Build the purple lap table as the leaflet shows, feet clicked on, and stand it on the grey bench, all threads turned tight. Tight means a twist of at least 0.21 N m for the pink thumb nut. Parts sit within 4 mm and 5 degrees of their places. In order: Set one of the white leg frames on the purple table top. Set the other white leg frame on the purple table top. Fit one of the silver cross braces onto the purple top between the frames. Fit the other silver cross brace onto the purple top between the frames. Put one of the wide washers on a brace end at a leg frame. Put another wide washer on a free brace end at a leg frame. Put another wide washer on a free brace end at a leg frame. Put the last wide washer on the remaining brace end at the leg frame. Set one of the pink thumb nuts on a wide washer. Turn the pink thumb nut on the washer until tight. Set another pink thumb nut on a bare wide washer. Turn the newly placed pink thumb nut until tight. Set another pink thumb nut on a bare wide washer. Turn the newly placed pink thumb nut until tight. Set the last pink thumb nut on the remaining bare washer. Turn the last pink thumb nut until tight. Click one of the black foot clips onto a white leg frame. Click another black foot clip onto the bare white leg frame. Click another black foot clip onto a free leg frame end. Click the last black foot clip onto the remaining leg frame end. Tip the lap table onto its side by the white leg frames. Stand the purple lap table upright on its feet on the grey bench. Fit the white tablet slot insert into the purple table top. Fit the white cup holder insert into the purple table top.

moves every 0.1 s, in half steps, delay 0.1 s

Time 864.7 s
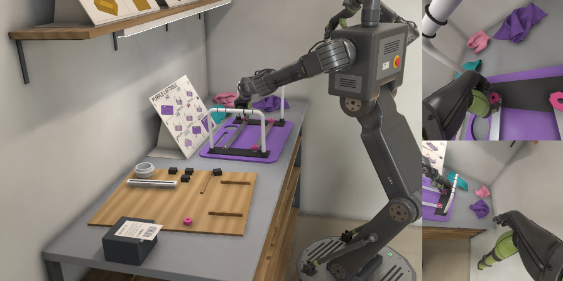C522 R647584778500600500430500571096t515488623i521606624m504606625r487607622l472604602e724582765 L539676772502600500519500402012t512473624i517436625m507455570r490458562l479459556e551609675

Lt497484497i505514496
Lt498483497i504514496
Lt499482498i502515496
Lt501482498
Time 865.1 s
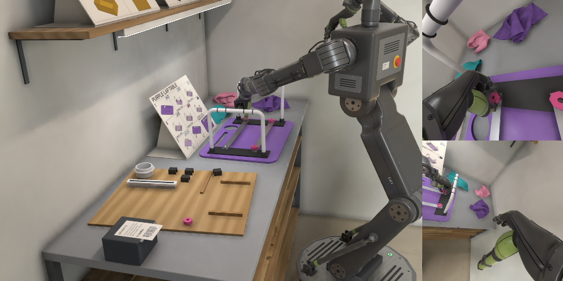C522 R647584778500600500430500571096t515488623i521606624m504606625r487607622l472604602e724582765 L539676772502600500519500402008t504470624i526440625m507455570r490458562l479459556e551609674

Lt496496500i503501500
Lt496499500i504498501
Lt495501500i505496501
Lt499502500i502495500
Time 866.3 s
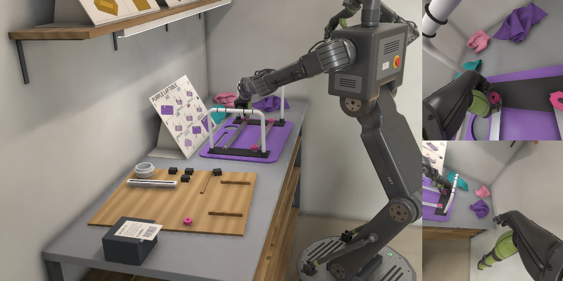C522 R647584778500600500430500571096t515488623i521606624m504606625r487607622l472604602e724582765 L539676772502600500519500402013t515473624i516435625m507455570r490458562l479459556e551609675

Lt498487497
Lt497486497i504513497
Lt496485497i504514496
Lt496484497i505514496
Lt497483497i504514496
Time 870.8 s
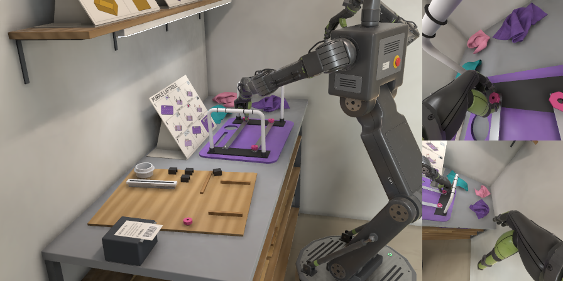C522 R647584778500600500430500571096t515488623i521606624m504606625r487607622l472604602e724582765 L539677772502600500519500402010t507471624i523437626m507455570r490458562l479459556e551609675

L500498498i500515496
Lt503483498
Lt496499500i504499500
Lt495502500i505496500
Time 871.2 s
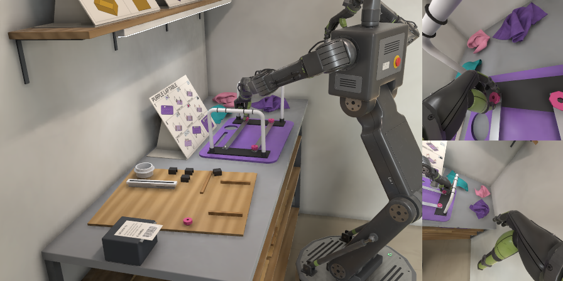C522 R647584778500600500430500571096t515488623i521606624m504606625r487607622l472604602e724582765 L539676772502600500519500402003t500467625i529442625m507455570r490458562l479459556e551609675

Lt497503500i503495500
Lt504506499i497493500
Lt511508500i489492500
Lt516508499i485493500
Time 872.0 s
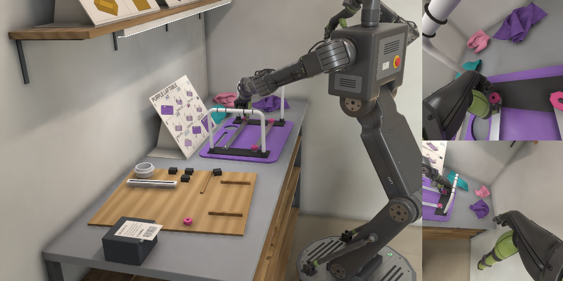C522 R647584778500600500430500571096t515488623i521606624m504606625r487607622l472604602e725582765 L539677772502600500519500402016t515475624i516433625m507455570r490458562l479459556e551609675

Lt498487497i502513497
Lt498487497i503513497
Lt497487497i504513497
Lt497486497i504513496
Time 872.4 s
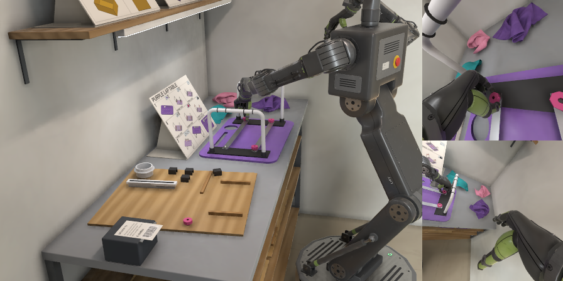C522 R647584778500600500430500571096t515488623i521606624m504606625r487607622l472604602e724582765 L539677772502600500519500402012t513473624i517435625m507455570r490458562l479459556e551609675

Lt497484497i504514496
Lt497483497i503514496
Lt499482497i503514496
Lt500482498i501514497
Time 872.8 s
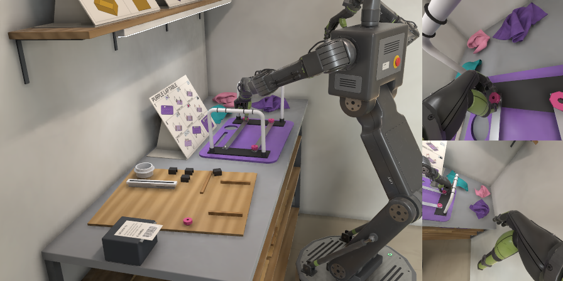C522 R647584778500600500430500571096t515488623i521606624m504606625r487607622l472604602e724582765 L539677772502600500519500402009t505471624i523438625m507455570r490458562l479459556e551609675

Li500514496
Lt497497500i504500500
Lt495500500i505497500
Lt496502500i504495500
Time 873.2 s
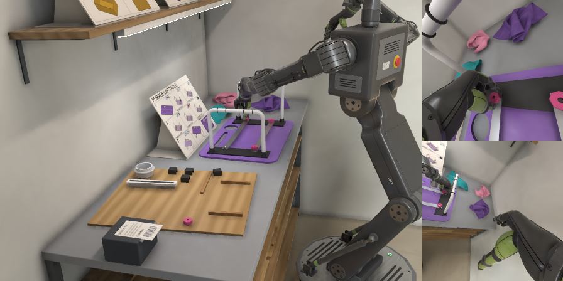C522 R647584778500600500430500571096t515488623i521606624m504606625r487607622l472604602e724582765 L539677772502600500519500402005t500468625i530441625m507455570r490458562l479459556e551609675

Lt501504500i500494500
Lt509507500i492492500
Lt515508499i486492500
Lt515506499i485494500
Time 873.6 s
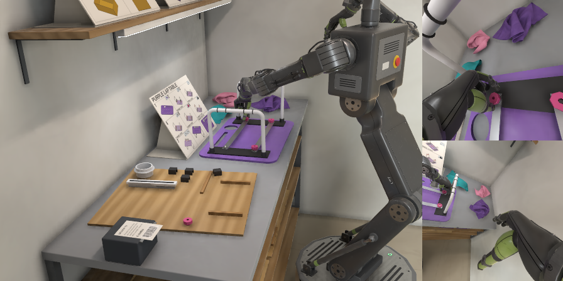C522 R647585778500600500430500571096t515488623i521606624m504606625r487607622l472604602e724582765 L539677773502600500519500402014t502473625i527433625m507455570r490458562l479459556e551609675

Lt510500499i491501500
Lt505492499i497509499
Lt503485498i501516497
Lt499486498i502515497
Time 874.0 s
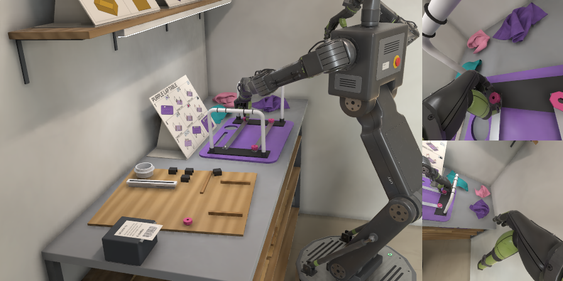C522 R647584778500600500430500571096t515488623i521606624m504606625r487607622l472604602e724582765 L539677772502600500519500402014t515474624i516434625m507455570r490458562l479459556e551609675

Lt498487497
Lt498486497i503513497
Lt497486497i504513496
Lt496485497i504514496
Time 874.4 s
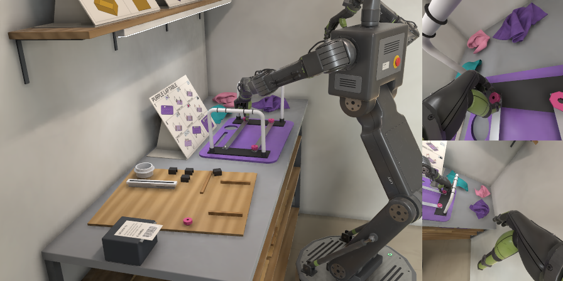C522 R647584778500600500430500571096t515488623i521606624m504606625r487607622l472604602e724582765 L539677772502600500519500402013t513473624i517436626m507455570r490458562l479459556e551609675

Lt497483497i504514496
Lt498482497i503514496
Lt500482498i502514496
Lt502482498i500514496
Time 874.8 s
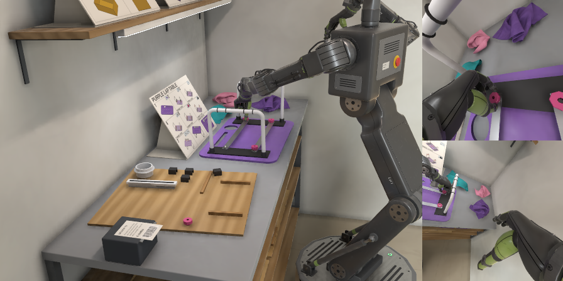C522 R647584778500600500430500571096t515488623i521606624m504606625r487607622l472604602e724582765 L539677772502600500519500402009t504471625i525439625m507455570r490458562l479459556e551609675

Lt497496500i504501500
Lt496499499i504498500
Lt496501499i505496500
Lt499502499i502495500
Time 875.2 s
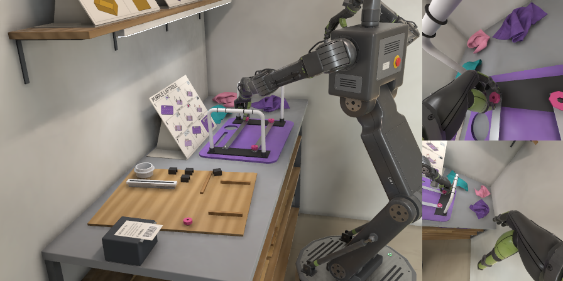C522 R647584778500600500430500571096t515488623i521606624m504606625r487607622l472604602e724582765 L539677772502600500519500402007t499470625i531440625m507455570r490458562l479459556e551609675

Lt505505500i495493500
Lt513508500i488492500
Lt516507500i485493500
L500498496t512502500i488498500
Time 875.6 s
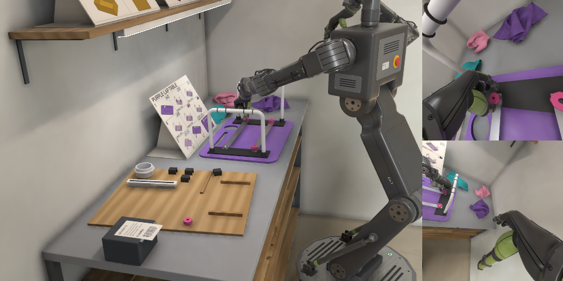C522 R647584778500600500430500571096t515488623i521606624m504606625r487607622l472604602e725582765 L539677773502600500519500402017t506475624i524432625m507455570r490458562l479459556e551609675

Lt506494499i494506499
Lt503487498i499513498
Lt502484497i501515497
Lt498486497i502513497
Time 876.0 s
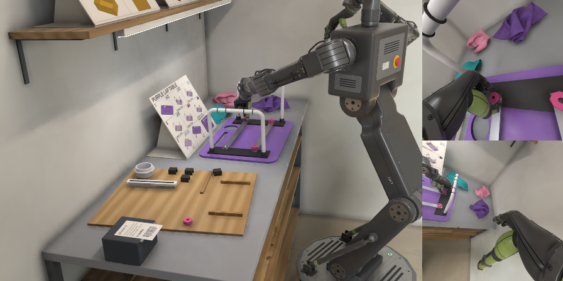C522 R647584778500600500430500571096t515488623i521606624m504606625r487607622l472604602e724582765 L539677772502600500519500402014t515474624i515435625m507455570r490458562l479459556e551610675

Li503513497
Lt497486497i504513496
Lt497485497i505514496
Lt497483497
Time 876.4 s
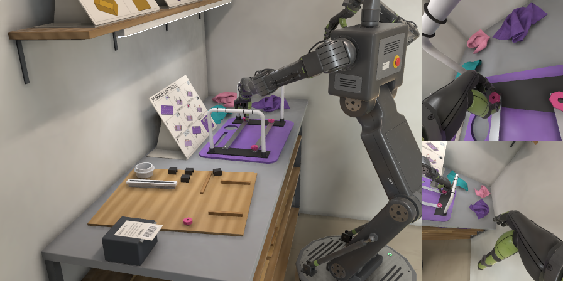C522 R647584778500600500430500571096t515488623i521606624m504606625r487607622l472604602e724582765 L539677772502600500519500402013t511474624i519436625m507455570r490458562l479459556e551610675

Lt497482497i503514496
Lt499482497i502514496
Lt500482498i501515497
Lt502482498
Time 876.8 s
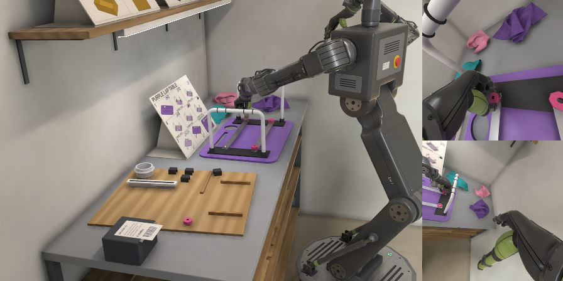C522 R647584778500600500430500571096t515488623i521606624m504606625r487607622l472604602e724582765 L539677772502600500519500402007t503470625i527440625m507455570r490458562l479459556e551610675

Lt496497500i504500500
Lt495500500i506496500
Lt497501500i505495500
Lt502504499i499493500
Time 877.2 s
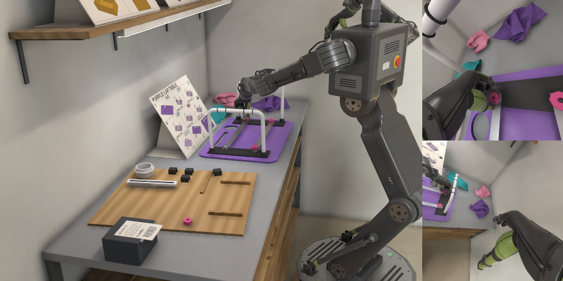C522 R647585778500600500430500571096t515488623i521606624m504606625r487607622l472604602e724582765 L539677772502600500519500402008t497470625i532439625m507455570r490458562l479459556e551609675

Lt510507500i491492500
Lt515508500i485492500
Lt514505500i486496500
Lt509498499i492503499
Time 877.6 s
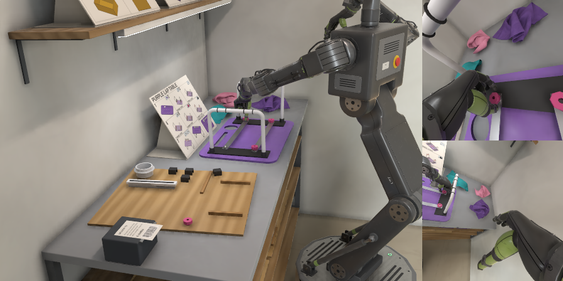C522 R647584778500600500430500571096t515488623i521606624m504606625r487607622l472604602e725582765 L539677772502600500519500402019t511477625i519430626m507455570r490458562l479459556e551610675

Lt504490498i497511498
Lt502485497i501515497
Lt499486497i502514497
Lt498486497
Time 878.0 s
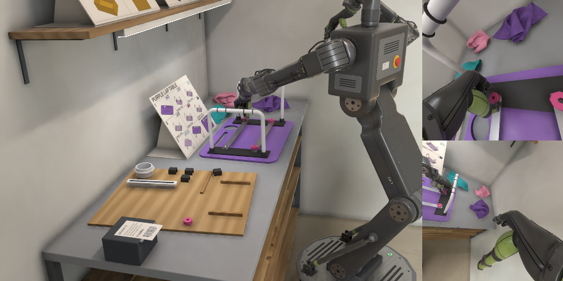C522 R647584778500600500430500571096t515488623i521606624m504606625r487607622l472604602e724582765 L539677772502600500519500402013t515473624i516435625m507455570r490458562l479459556e551610675

Lt497486497i503513497
Lt497485497i504514496
Lt496484497i504514496
Lt497483497i504515496
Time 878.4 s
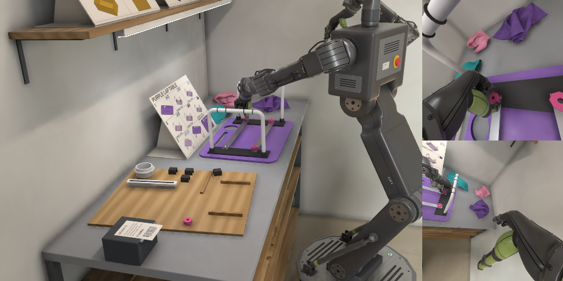C522 R647584778500600500430500571096t515488623i521606624m504606625r487607622l472604602e724582765 L539677772502600500519500402012t510473625i520436625m507455570r490458562l479459556e551610675

Lt498482497i503515496
Lt499482497i501515496
Lt501482497i499514496
Lt496496500i503501500
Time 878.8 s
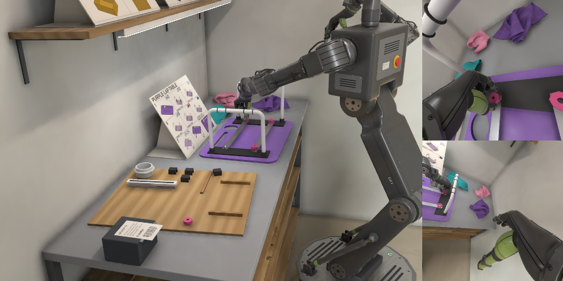C522 R647584778500600500430500571096t515488623i521606624m504606625r487607622l472604602e724582765 L539677772502600500519500402006t502469625i528441625m507455570r490458562l479459556e551610675

Lt496500500i505498500
Lt496501500i505496500
Lt499503499i501495500
Lt506507500i493493500
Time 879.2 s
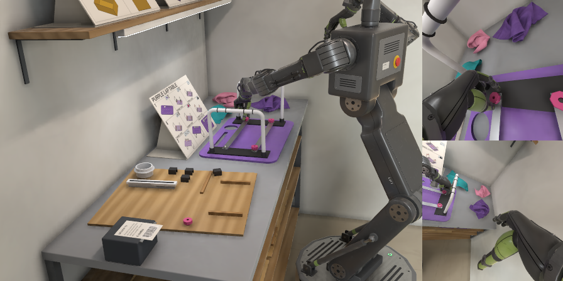C522 R647585778500600500430500571096t515488623i521606624m504606625r487607622l472604602e724582765 L539677772502600500519500402008t497470625i532438625m507455570r490458562l479459556e551610675

Lt514508500i487492500
Lt516507500i485494500
Lt512501500i490499500
Lt506493499i496508499
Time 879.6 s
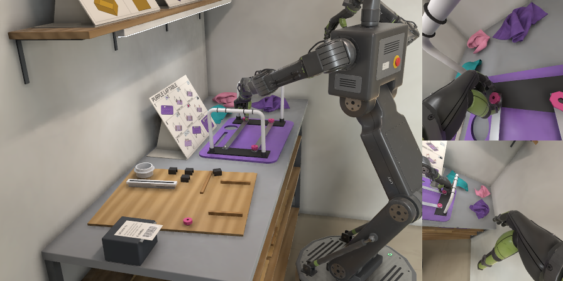C522 R647584778500600500430500571096t515488623i521606624m504606625r487607622l472604602e724582765 L539677772502600500519500402019t514477625i517430625m507455570r490458562l479459556e551610675

Lt502486497i500514497
Lt501485497i501515497
Lt498487497i502514497
Lt497487497
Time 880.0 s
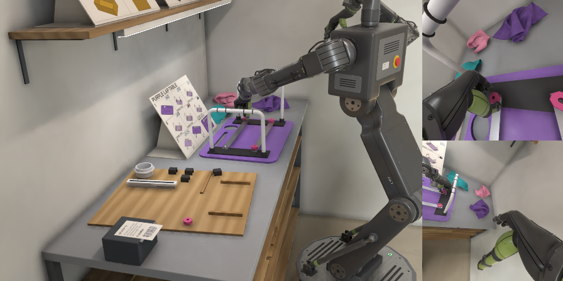C522 R647584778500600500430500571096t515488623i521606624m504606625r487607622l472604602e724582765 L539677772502600500519500402013t515473624i515435625m507455570r490458562l479459556e551610675

Lt496486497i504514496
Lt496485497i504514496
Lt497484497i505514496
Lt498483497i504515496
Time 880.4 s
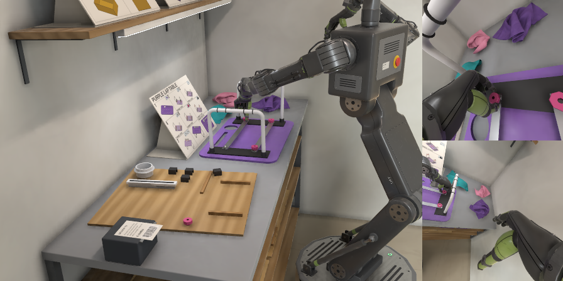C522 R647584778500600500430500571096t515488623i521606624m504606625r487607622l472604602e724582765 L539677772502600500519500402011t508472625i521436625m507455570r490458562l479459556e551610675

Lt499482497i503515496
Li500515496
Lt503483498
Lt496499500i504499500
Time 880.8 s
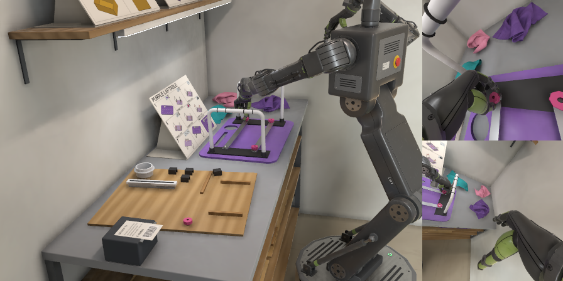C522 R647584778500600500430500571096t515488623i521606624m504606625r487607622l472604602e724582765 L539677772502600500519500402004t501468624i528442625m507455570r490458562l479459556e551610675

Lt495501500i505496500
L500498498t497503500i504495500
Lt503506500i497492500
Lt511508500i489492500
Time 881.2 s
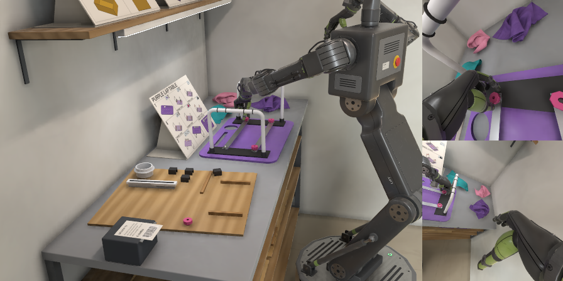C522 R647585778500600500430500571096t515488623i521606624m504606625r487607622l472604602e724582765 L539677773502600500519500402010t498471625i532437625m507455570r490458562l479459556e551610675

Lt516508500i485493500
Lt514504500i488497500
Lt508496499i493504499
Lt503488498i498512498
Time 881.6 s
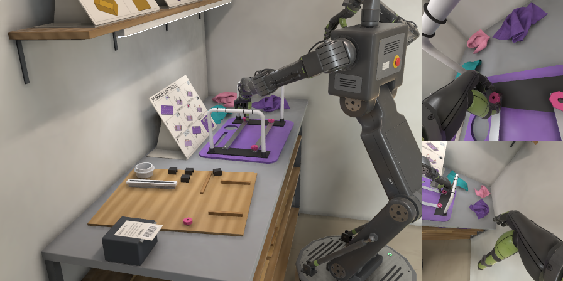C522 R647584778500600500430500571096t515488623i521606624m504606625r487607622l472604602e724582765 L539677772502600500519500402018t515476625i516431625m507455570r490458562l479459556e551610675

Lt502484497i501515497
Lt498487497i502514497
Li503513497
Lt497487497i504513497
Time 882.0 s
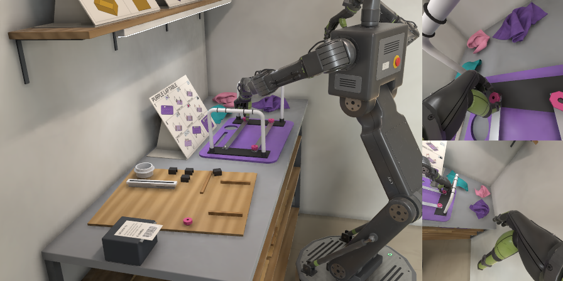C522 R647584778500600500430500571096t515488623i521606624m504606625r487607622l472604602e724582765 L539677772502600500519500402012t514473624i516435625m507455570r490458562l479459556e551610675

Lt496486497i504514496
Lt496484497i504514496
Lt497483497i503514496
Lt499482497i503514496
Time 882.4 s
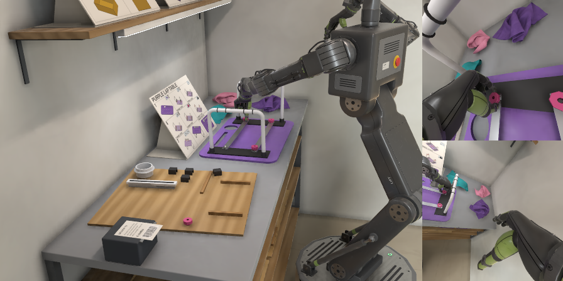C522 R647584778500600500430500571096t515488623i521606624m504606625r487607622l472604602e724582765 L539677772502600500519500402010t506472625i523438625m507455570r490458562l479459556e551610675

Lt501482498i502514496
Li500514496
Lt497497500i504500500
Lt495501500i504497501
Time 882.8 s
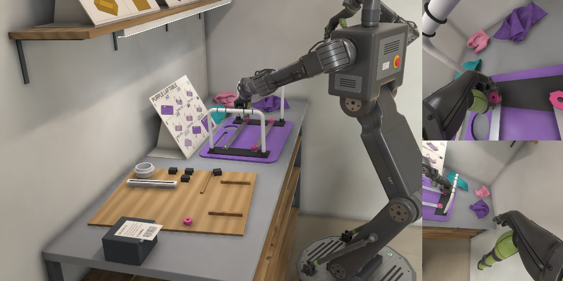C522 R647584778500600500430500571096t515488623i521606624m504606625r487607622l472604602e724582765 L539677772502600500519500402004t500467625i529442625m507455570r490458562l479459556e551610675

Lt496502500i504495501
Lt501504500i499494501
Lt509507500i492492500
Lt515508500i486492500
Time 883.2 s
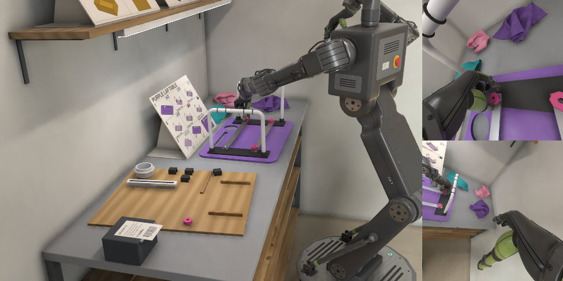C522 R647585778500600500430500571096t515488623i521606624m504606625r487607622l472604602e724582765 L539677773502600500519500402012t500472625i529435626m507455570r490458562l479459556e551610675

Lt516506499i486494499
Lt510500499i491501499
Lt505491498i497509498
Lt502485497i500515497
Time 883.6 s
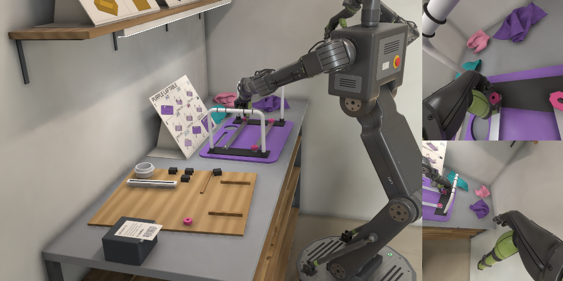C522 R647584778500600500430500571096t515488623i521606624m504606625r487607622l472604602e725582765 L539677772502600500519500402016t515475624i516433625m507455570r490458562l479459556e551610675

Lt498486497i501515497
Li502513497
Lt497487498i503513497
Lt497486497i504513496
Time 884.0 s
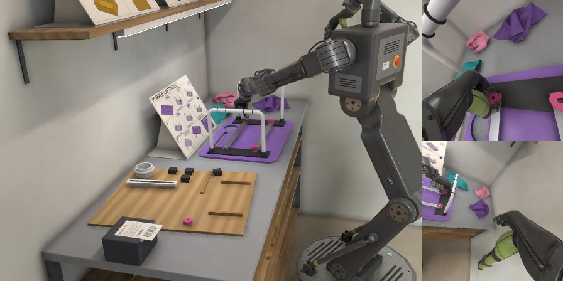C522 R647584778500600500430500571096t515488623i521606624m504606625r487607622l472604602e724582765 L539677772502600500519500402013t513473624i516435625m507455570r490458562l479459556e551610675

Lt497484497i505514496
Lt497483497i505514496
Lt498482497i504514496
Lt499482497i501514496
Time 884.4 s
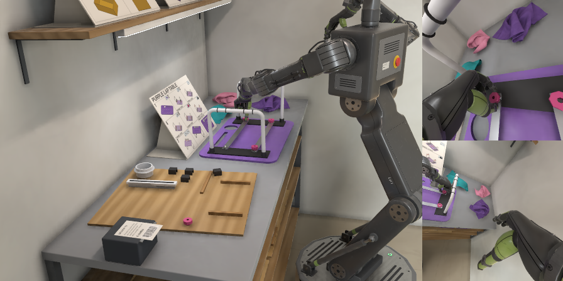C522 R647584778500600500430500571096t515488623i521606624m504606625r487607622l472604602e724582765 L539677772502600500519500402009t506471625i525439625m507455570r490458562l479459556e551610675

Lt501482498i499514497
Lt496496500i503501501
Lt496499500i505498501
Lt495500500i505496500
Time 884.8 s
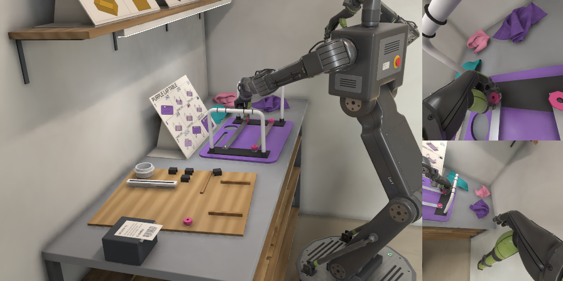C522 R647584778500600500430500571096t515488623i521606624m504606625r487607622l472604602e724582765 L539677772502600500519500402006t500470625i530441626m507455570r490458562l479459556e551609675

Lt498502500i502495500
Lt505505500i495492500
Lt513508500i488491500
Lt516507500i485493500
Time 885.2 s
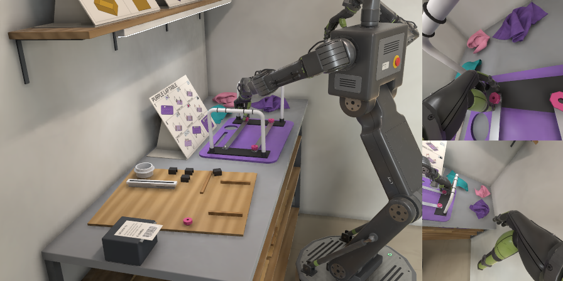C522 R647584778500600500430500571096t515488623i521606624m504606625r487607622l472604602e724582765 L539677772502600500519500402014t503473625i527433626m507455570r490458562l479459556e551610675

Lt512503499i488499499
Lt507495499i495506499
Lt503487497i499513497
Lt502484497i502515497
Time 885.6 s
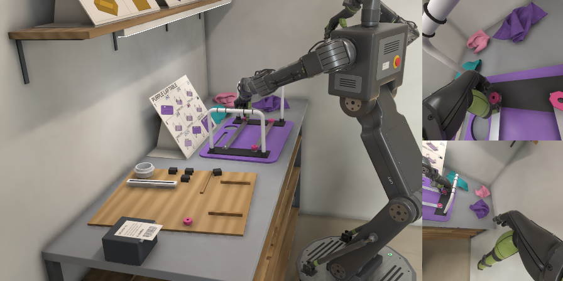C522 R647584778500600500430500571096t515488623i521606624m504606625r487607622l472604602e724582765 L539677772502600500519500402014t515474624i516434625m507455570r490458562l479459556e551610675

Lt498486497i502514497
Lt497486497i503513497
Lt496486497
Lt496485497i504514496
Lt496484497i504514496
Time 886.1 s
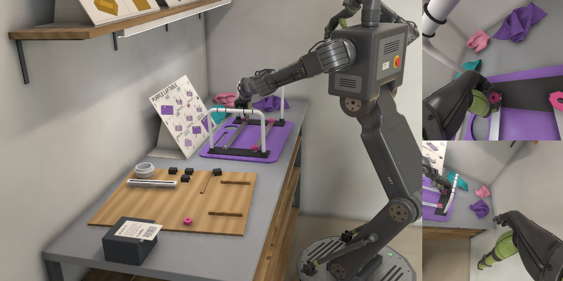C522 R647584778500600500430500571096t515488623i521606624m504606625r487607622l472604602e724582765 L539677772502600500519500402013t512473625i518435625m507455570r490458562l479459556e551610675

Lt497483497i505515496
Lt498482497i503515496
Lt499482497i501515496
Lt500482497
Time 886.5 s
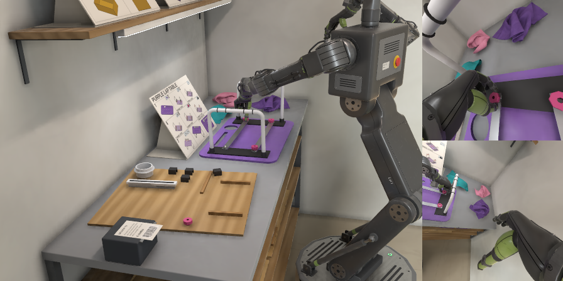C522 R647584778500600500430500571096t515488623i521606624m504606625r487607622l472604602e724582765 L539677772502600500520500402008t506471625i526440625m507455570r490458562l479459556e551610675

Lt493496499i504499500
Lt492499499i505496500
Lt493500499i504495500
Lt500503499i498493500
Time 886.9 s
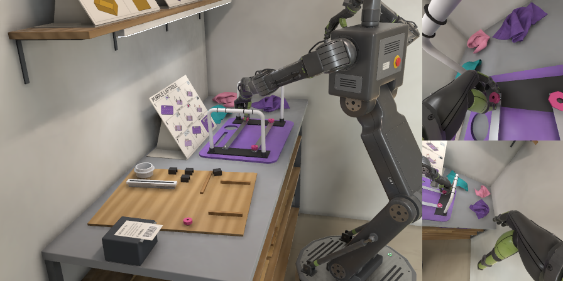C522 R647584778500600500430500571096t515488623i521606624m504606625r487607622l472604602e724582765 L539677772502600500519500402008t499470625i531440625m507455570r490458562l479459556e551610675

Lt510507500i491492501
Lt515508500i485492500
Lt515504500i487496500
L500498496t509498499i492503499
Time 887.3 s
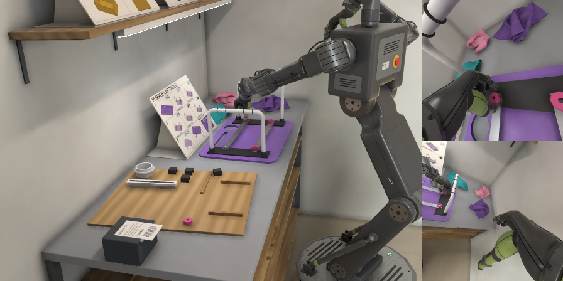C522 R647584778500600500430500571096t515488623i521606624m504606625r487607622l472604602e725582765 L539677772502600500519500402019t509476625i520430626m507455570r490458562l479459556e551610675

Lt504490498i498511498
Lt502485497i501515497
Lt498486497i502514497
hold
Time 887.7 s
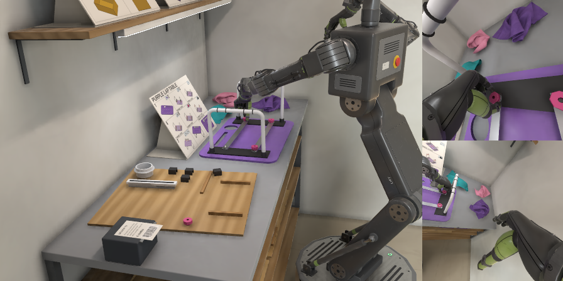C522 R647584778500600500430500571096t515488623i521606624m504606625r487607622l472604602e724582765 L539677772502600500519500402013t514473624i516435625m507455570r490458562l479459556e551610675

Lt497486497i503513497
Lt497486497i504513496
Lt496485497i505514496
Lt495484497i505515496
Lt495482497i504515496
